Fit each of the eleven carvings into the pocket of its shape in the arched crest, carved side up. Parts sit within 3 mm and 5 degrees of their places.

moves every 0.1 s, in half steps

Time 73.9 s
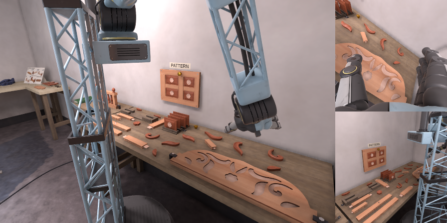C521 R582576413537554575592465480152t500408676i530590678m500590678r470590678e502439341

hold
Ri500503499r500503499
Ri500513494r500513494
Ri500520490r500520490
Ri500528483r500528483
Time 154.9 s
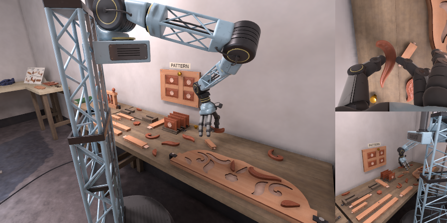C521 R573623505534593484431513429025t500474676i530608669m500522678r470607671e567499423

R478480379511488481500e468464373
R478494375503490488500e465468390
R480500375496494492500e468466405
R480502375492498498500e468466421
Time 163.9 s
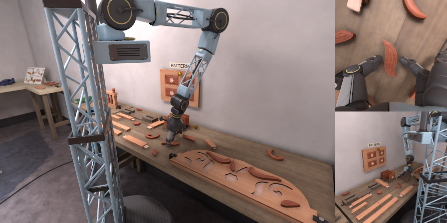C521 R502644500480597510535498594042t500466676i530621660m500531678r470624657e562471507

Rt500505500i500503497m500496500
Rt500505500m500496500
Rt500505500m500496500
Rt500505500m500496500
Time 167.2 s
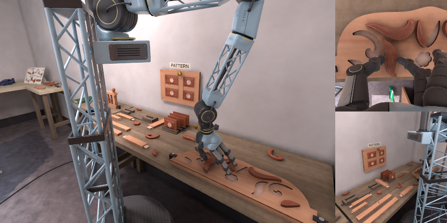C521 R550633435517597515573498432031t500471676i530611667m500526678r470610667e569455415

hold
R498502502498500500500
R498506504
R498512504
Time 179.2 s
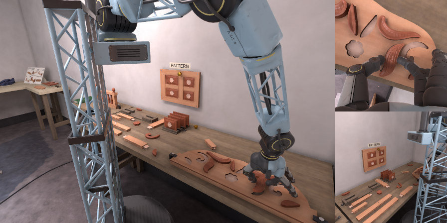C521 R595634397515594531593498463032t500471676i530611668m500526678r470610668e527471353

R498516502
R498516500
R500512500
R500508500
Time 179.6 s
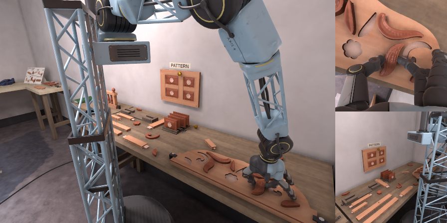C521 R595637397515594531593498463032t500471676i530611668m500526678r470610668e528474354

R500504500
R500502500
hold
hold
Rt500502500m500497500
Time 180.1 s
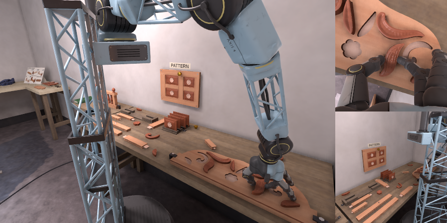C521 R595638397515594531593498463032t500471676i530611668m500526678r470610668e528474354

Rt500500499m500499500
Rt500499500m500501500
hold
Rt500498500m500501499
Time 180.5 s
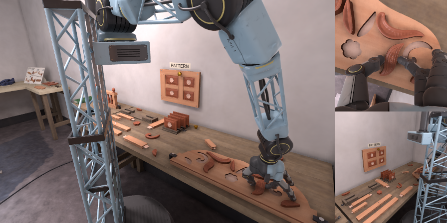C521 R595638397515594531593498463034t500470676i530611668m500528678r470610668e528474354

hold
Rt500493500i500501499m500505500r500501499
Rt500490500i500507495m500507500r500507495
Rt500490500i500510492r500511492
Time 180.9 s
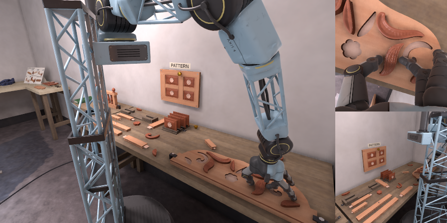C521 R595638397515594531593498463045t500464676i530614665m500533678r470614665e528474354

Rt500492500i500510492r500511492
Ri500507494r500507494
Ri500505496r500504497
Rt500499501
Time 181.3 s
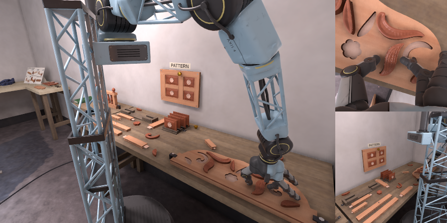C521 R595638397515594531593498463053t500458675i530624658m500535678r470621660e528474354

Rt500500501r500505496
Rt500501501r500504496
Rt500502500r500502498
Rt500503500
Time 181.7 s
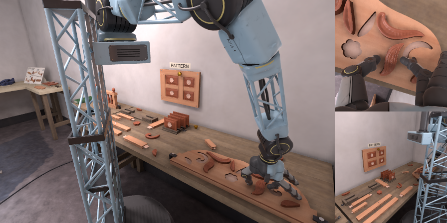C521 R595638397515594531593498463052t500459676i530624657m500535678r470625657e528474354

R500492500
R500474500t500503500
R502450502500502498500t500503500
R502432506496504494500
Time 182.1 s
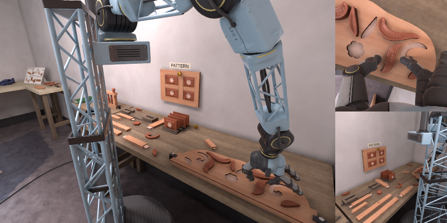C521 R595632398516594531592497462050t500462676i530624657m500535678r470625657e528469354

R506438510492508490500
R511462518491512488500
R513480519491512486500
R513484517491512484500
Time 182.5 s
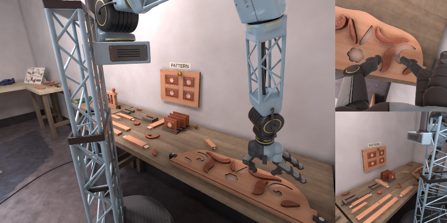C521 R598622401528593522588485455048t500463676i530624657m500535678r470625657e538451365

R513482519491514484500
R513482519489514484500
R519484521489516482500e565472599
R532486535491522476500e558490593
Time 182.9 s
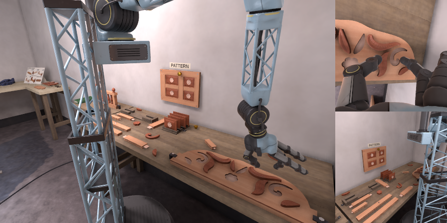C521 R601619404540591514580473447048t500463676i530624657m500535678r470625657e552443385

R542488548491528470500e559506599
R549490558493532468500e557520603
R563492571503532474500
R576498583513530483500
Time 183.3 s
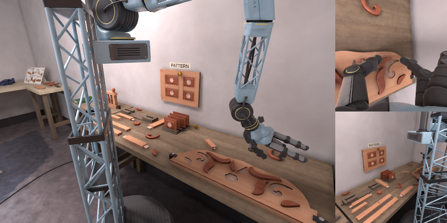C521 R612616416559581500559457432048t500463676i530624657m500535678r470625657e563445403

R584502590522530491500
R589502594526528495500
R589502594526526501500
R584506588524524509500
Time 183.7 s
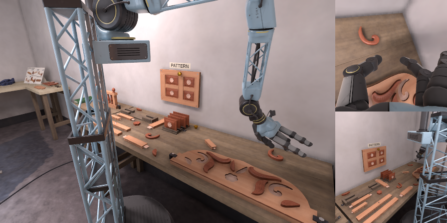C521 R634617438561579501539471413048t500463676i530624657m500535678r470625657e567451412

R571510571519520519500
R555514553513514527500
R544514542511512531500
R542514540510512534500
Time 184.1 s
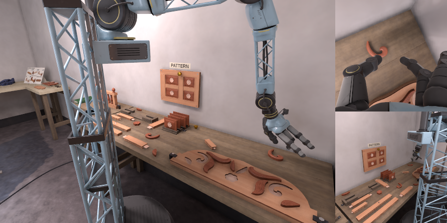C521 R645621449544590504533489406048t500463676i530624657m500535678r470625657e571452429

R538522536507510532500
R532532533503508530500e512542628
R523540525499508530500e507564612
R515538515499504520500e503560566
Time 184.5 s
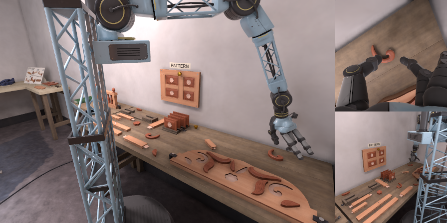C521 R651628455523597505528498404048t500463676i530624657m500535678r470625657e574460454

R504538504
R500522496
hold
hold
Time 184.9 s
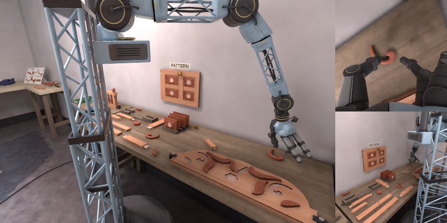C521 R651632455522597505528498404048t500463676i530624657m500535678r470625657e574467457

R498500502
hold
hold
R502512500500498500500
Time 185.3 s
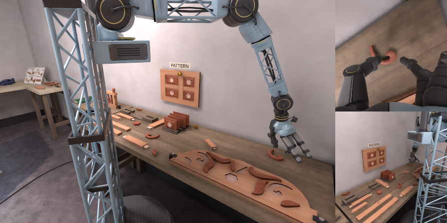C521 R651632456522597505528498404048t500463676i530624657m500535678r470625657e574467457

R504526500500496500500
R504542498498494500500
R504550498498494498500
R502544500500496498500
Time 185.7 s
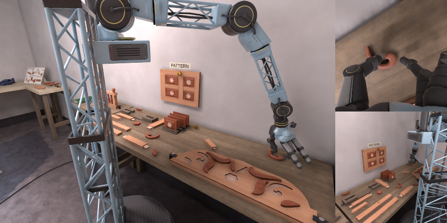C521 R652642455522597505532497405048t500463676i530624657m500535678r470625657e574475456

R500530500
R500514500
hold
hold
hold
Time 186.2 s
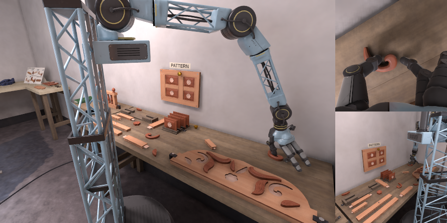C521 R652644455522597505532497405048t500463676i530624657m500535678r470625657e574480456

Rt500504500m500497500
R500498500t500506500m500495500
hold
Rt500506500m500495500
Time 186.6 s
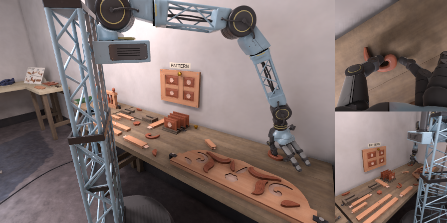C521 R652644455522597505532497405039t500468676i530624657m500530678r470625657e574480456

Rt500506500m500495500
Rt500506500m500495500
Rt500502500m500495500
Rt500503499i500499501m500496499r500499501
Rt500505498i500495505m500492498r500493506
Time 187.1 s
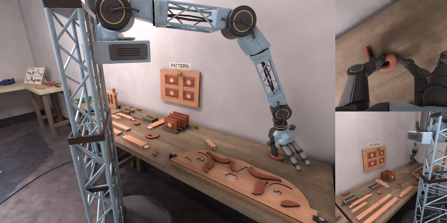C521 R652644455522597505532497405032t500472676i530624658m500527678r470624657e574479456

Ri500493506
R500488500t500506498i500492507m500492497r500492506
R500468500i500493505r500492506
R498444496500502498500i500495503m500492498r500492506
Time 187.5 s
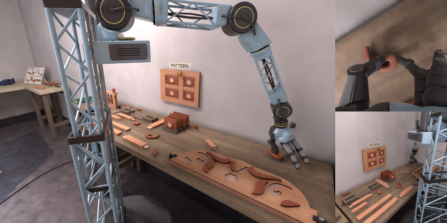C521 R652640455523597505532497405031t500472676i530613666m500527678r470614665e574476456

R489424488500506494500i500497502r500492505
R481422471501516486500i500493504r500492505
R464442448503528476500i500493505r500493504
R451460432503534472500i500494504r500493504
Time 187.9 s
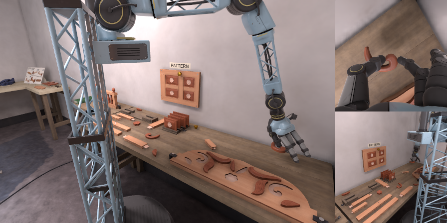C521 R647625447536593501517494402031t500472676i530607671m500527678r470605671e574457447

R442472419505540474500i500495502r500494503e484460381
R436482407509548478500i500499500e478476379
R429492399511554483500i500498501e474492379
R429498389514556493500i500497502e471494389
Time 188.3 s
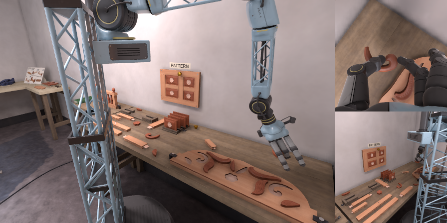C521 R633621427548587490479500402031t500472676i530603672m500527678r470600673e570451421

R427502387514556499500
R427502389514556503500
R433506399513554511500
R444510411511548522500
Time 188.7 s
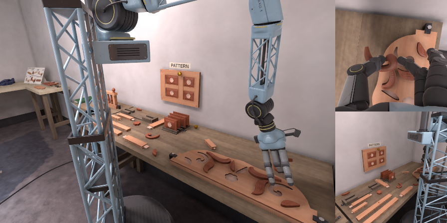C521 R617622403537591481442507419031t500473676i530600674m500527678r470600673e564448404

R452514424511544528500
R469516443509536524500
R480520463505524520500
R487524473505518520500
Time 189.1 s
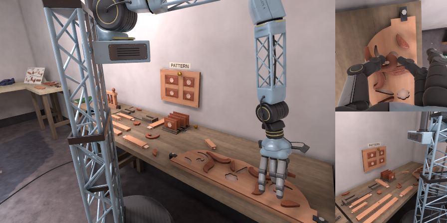C521 R610627392517597481423501436031t500473676i530600674m500527678r470600673e569448419

R495526482503514514500
R502532494
R500530498
hold
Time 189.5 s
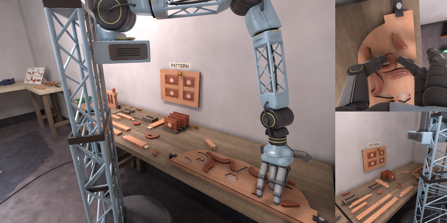C521 R609633390512597481420498440031t500473676i530600674m500527678r470600673e573457434

hold
hold
R500500500
R500504500500498500500
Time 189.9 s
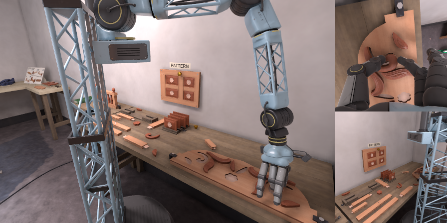C521 R609633390512597481421498439031t500473676i530600674m500527678r470600673e573458435

R498510504500492500500
R498514506500492500500
R500516502
R500514502
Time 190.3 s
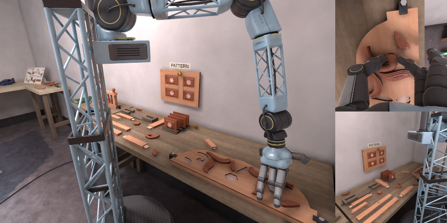C521 R609636391513597481423498436031t500473676i530600674m500527678r470600673e573460432

R500512502
R500510500
R500508500
R500504500
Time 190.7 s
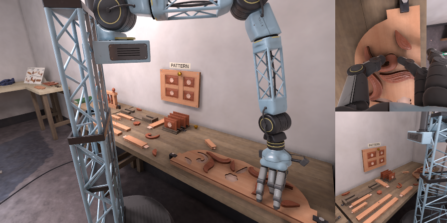C521 R609638391513597481423498436031t500473676i530600674m500527678r470600673e573462432

hold
hold
Rt500502500m500495499
Rt500499500m500499500
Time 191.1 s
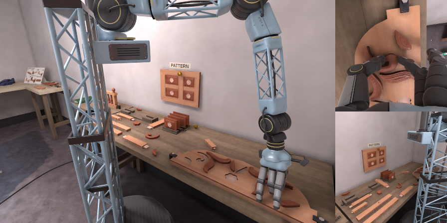C521 R609638391513597481423498436031t500473676i530600674m500528678r470600673e573462431

Rm500501500
Rt500499500
Rt500499500m500501500
Rt500498500
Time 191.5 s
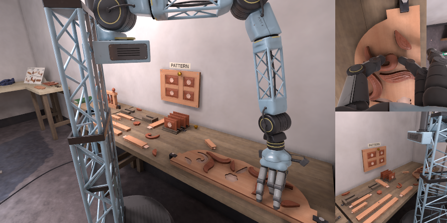C521 R609638391513597481423498436034t500472676i530600674m500529679r470600673e573462431

Rt500494500m500504499
Rt500494500
Rt500494500m500502500
Rt500495500
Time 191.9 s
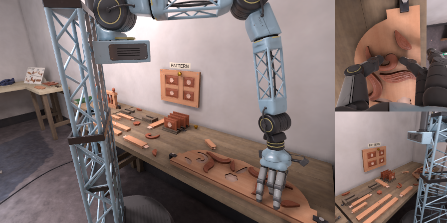C521 R609638391513597481423498436042t500467675i530600674m500533678r470600673e573462431

hold
hold
R500480500t500493501i500512493m500504500r500512493
R500456500t500489501i500516490m500507500r500518489
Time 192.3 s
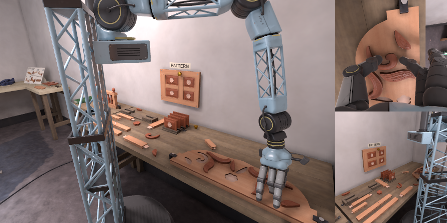C521 R609635391513597481423498436048t500462676i530606671m500534678r470606670e573460431

R500428502i500515490m500509500r500519488
R496416506500498498500t500495500i500512491r500513490
R493432516498496494500i500510492r500507494
R487460525497496488500r500504496e470442413
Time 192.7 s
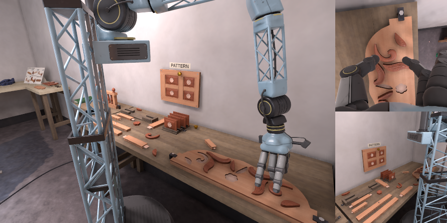C521 R608621393517597480424500435062t500456676i530622659m500541678r470622659e570444427

R487476531497494486500m500501500e467464401
R494474532497494484500i500502498r500502499e468474413
R494474534497494484500e473480433
R486476549497490478500e470492425
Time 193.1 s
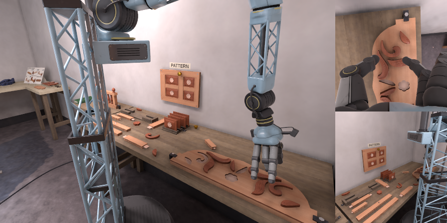C521 R607616400527594479427506432063t500456676i530623658m500542678r470625657e564437411

R477478567497486472500i500502498
R472478581496486466500e477520435
R467480598498482464500i500503497e495532470
R459482616502478462500e505548488
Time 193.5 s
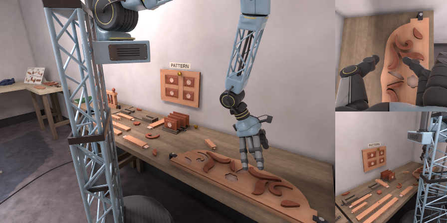C521 R601609420553583482441521422063t500456676i530622659m500542678r470625657e560440399

R452486622504478464500
R446490621506478468500
R444494619507478474500
R440498619507478480500
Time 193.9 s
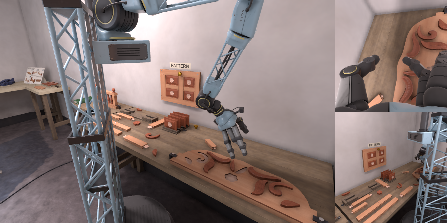C521 R590606446571570496460536416063t500456676i530622659m500542678r470625657e563453400

R435500617509478486500e522566537
R433502613510480492500
R429504611510480498500
R427504610510480502500
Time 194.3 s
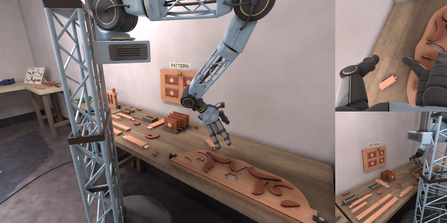C521 R578606468575566510473543414063t500456676i530622659m500542678r470625657e567466409

R425502606508480504500
R423502604508480506500e517538555
R421502602510478506500e517534557
R417502598510478508500
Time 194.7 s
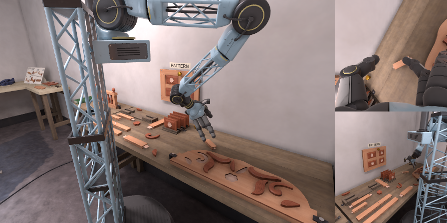C521 R558606494569568527486548414063t500456676i530622659m500542678r470625657e571475421

R414500594510480508500
R412500594510480508500
R408500592510478510500e503546560
R408500588510478510500e503540564
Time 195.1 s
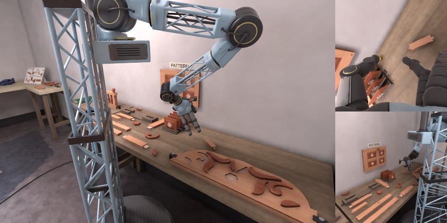C521 R539606515559569541496554416063t500456676i530622659m500542678r470625657e572485433

R406500587510478510500e501542562
R402500585511478512500e497546560
R400502581509478514500e495542562
R400504579509480514500e493542566
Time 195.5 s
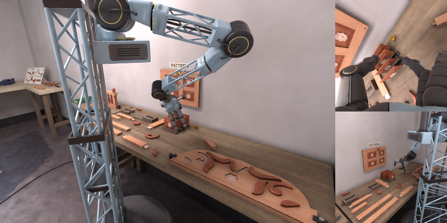C521 R517606533546570554504560420063t500456676i530622659m500542678r470625657e572495447

R397504577505482514500
R397506575499482516500
R395506573493482518500
R393506573489484517500e479526603
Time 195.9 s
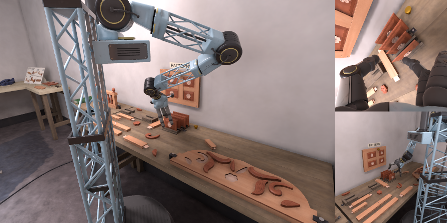C521 R497607548532575558507559420063t500456676i530622659m500542678r470625657e569504464

R391508571483488515500e472526619
R389510569477490515500e462526624
R391512565474492511500e454526626
R395512561472492509500
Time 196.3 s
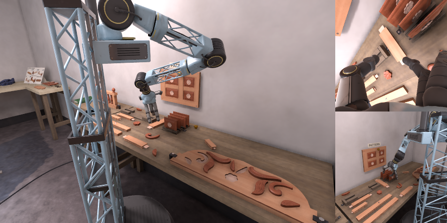C521 R470611564519587545508544411063t500456676i530622659m500542678r470625657e560510492

R408514552472494505500
R426512540476496503500
R437512533478498501500
R441512531480498501500e444504583
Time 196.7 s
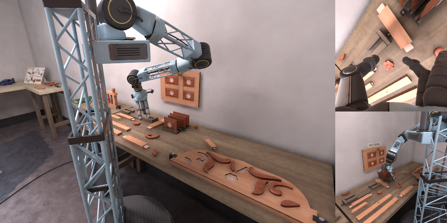C521 R455613571517594530509529405063t500456676i530622659m500542678r470625657e548515513

R443516531480500499500e442494587
R445518529478500497500e434478595
R445520527478500495500e425462604
R445520529478500495500e422466596
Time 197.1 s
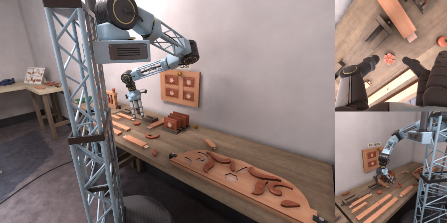C521 R442618578520597512510510401063t500456676i530622659m500542678r470625657e533510534

R451536524478500497500e420476582
R459556520480500497500e415478576
R475560513488500497500e429476561
R488550507e459490532
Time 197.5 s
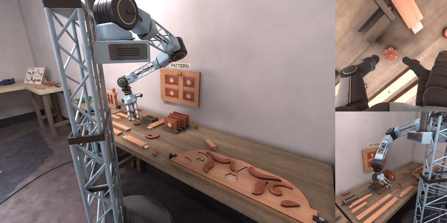C521 R434628582523597500510498401063t500456676i530622659m500542678r470625657e515505551

R500528500
R504510498
hold
hold
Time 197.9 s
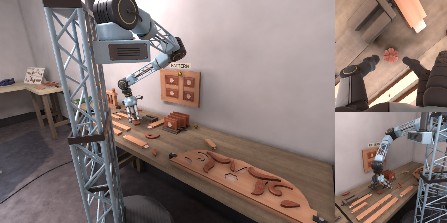C521 R434632582523597500510498401063t500456676i530622659m500542678r470625657e514506552

hold
Re496488506
Re489474517
Re485466521
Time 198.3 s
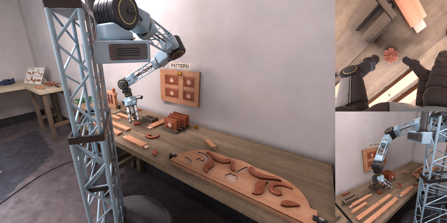C521 R434632582523597501510498401063t500456676i530622659m500542678r470625657e513503554

Re483466521
Re481466521
R500508500
R500520500500498500500
